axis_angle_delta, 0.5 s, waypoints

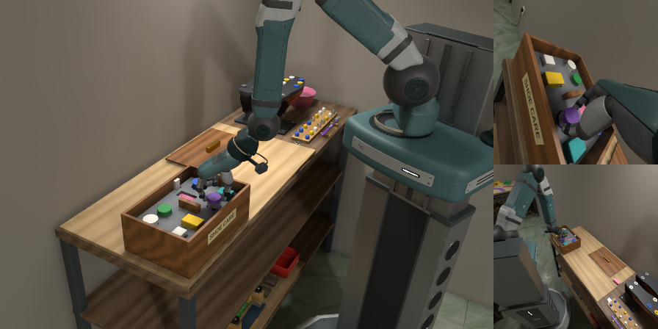R 378 -276 116, -6 -10 -99, 84 -55 0, 18, tips 15 23 124, 15 67 125, 7 45 63. Base. Camera 923 529 774, -54 -68 -50, -79 61 4

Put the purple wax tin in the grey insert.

position: 0.1 0.0 -0.5; rotation: -0.03 0.56 0.83 0.3; gripper: 0.3; thumb: 0.2 1.7 -0.4; index: 0.2 -1.6 -0.4; middle: 0.0 0.0 0.0
base: 0.0 0.0 0.0
